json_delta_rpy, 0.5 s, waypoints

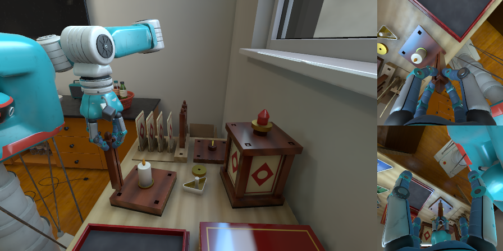R 245 -66 343, 0 0 -100, -9 100 0, 126, tips 0 -73 123, 72 0 123, 0 72 123, -72 0 123. L 384 106 200, 0 0 -100, 13 -99 0, 15, tips 0 14 122, 14 0 123, 0 -14 123, -14 0 122. Base. Camera 685 -179 427, -30 85 -43, 94 34 2

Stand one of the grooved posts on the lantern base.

{"right": {"position": {"x": 0.1, "y": 0.0, "z": 0.0}}, "left": {"position": {"x": -1.2, "y": -0.2, "z": -21.7}, "rotation": {"roll": 0.0, "pitch": 0.8, "yaw": -0.5}, "grip": 0.00, "thumb": {"thumb_x": 0.0, "thumb_y": -21.1, "thumb_z": -14.2}, "index": {"index_x": -30.0, "index_y": 0.0, "index_z": -22.2}, "middle": {"middle_x": 0.0, "middle_y": 31.0, "middle_z": -23.2}, "ring": {"ring_x": 30.3, "ring_y": 0.0, "ring_z": -22.4}}}
